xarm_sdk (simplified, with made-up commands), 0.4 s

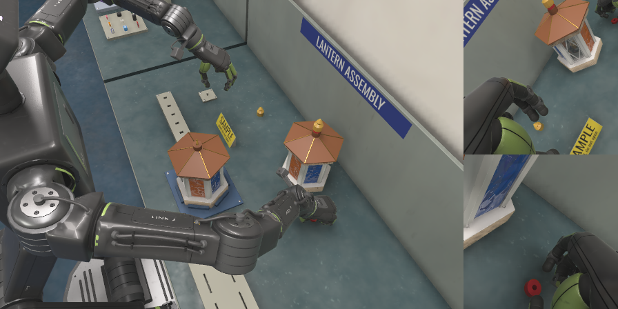R 643 -238 773, 3 0 -100, 100 -7 3, 19, tips 17 23 107, 17 70 107, 6 44 74, -10 40 66, -21 39 60. L 503 178 1009, 0 0 -100, -87 50 0, 44, tips 15 -17 125, 23 -75 125, 6 -76 125, -10 -40 66, -21 -39 59. Base. Camera 218 -588 1731, 24 56 -80, 92 -40 0
right.set_servo_cartesian([642.7, -237.8, 773.3, 178.5, 0.0, 86.0])
right.set_gripper_position(166)
right.move_thumb(16.7, 23.4, 106.7)
right.move_index(16.9, 70.4, 107.4)
right.move_middle(6.4, 43.7, 74.5)
right.move_ring(-9.7, 40.4, 66.3)
right.move_little(-21.5, 39.3, 59.8)
left.set_servo_cartesian([502.5, 178.4, 1009.3, 179.8, 0.1, -119.9])
left.set_gripper_position(385)
left.move_thumb(14.6, -17.2, 124.6)
left.move_index(23.1, -75.5, 125.2)
left.move_middle(6.0, -76.0, 125.2)
left.move_ring(-9.7, -40.3, 66.2)
left.move_little(-21.1, -39.5, 59.1)
base.move(0.0, 0.0, 0.0)

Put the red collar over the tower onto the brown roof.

right.set_servo_cartesian([642.3, -237.9, 754.9, 178.5, 0.0, 86.0])
right.set_gripper_position(168)
right.move_thumb(16.7, 22.4, 106.0)
right.move_index(16.3, 70.2, 107.4)
right.move_middle(6.4, 43.7, 74.0)
right.move_ring(-9.7, 40.0, 66.2)
right.move_little(-20.8, 39.2, 59.7)
left.set_servo_cartesian([502.6, 178.4, 1009.3, 179.8, 0.1, -119.9])
left.set_gripper_position(387)
left.move_thumb(14.6, -17.3, 124.6)
left.move_index(23.2, -75.4, 125.2)
left.move_middle(6.0, -76.1, 125.2)
left.move_ring(-9.8, -40.0, 65.8)
left.move_little(-21.5, -39.7, 59.1)
base.move(0.1, 0.0, 0.0)
